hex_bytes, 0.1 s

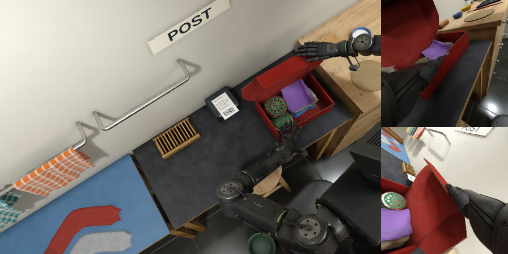R 262 1294 738, -40 91 9, -89 -41 20, 25, tips 45 88 63, 22 122 80, 4 129 86, -14 122 82, -33 103 72. L 170 1458 450, 31 95 -1, -5 1 -100, 25, tips 47 -87 62, 23 -122 80, 4 -128 87, -15 -122 81, -33 -104 71. Base. Camera 1502, -18 92 35, 98 19 0

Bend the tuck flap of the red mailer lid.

7FB7FB80A800800800B648008008008008008008008008008008008008008008007FC804800800800800B65800800800800800800800800800800800800800800800800800800
